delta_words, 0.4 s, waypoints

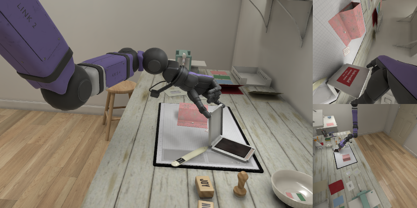R 192 314 719, 63 57 -53, 60 8 79, 64, tips 15 -10 122, 15 103 119, 7 36 87, -8 31 78, -18 32 70. Base. Camera 434, 2 39 92, 100 -4 0

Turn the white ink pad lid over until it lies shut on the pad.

R right 3 down 9 near 3 tipnear 1 tipright 2 close 1t500500500i500500500m500500500r500500499l500500500 B500500500
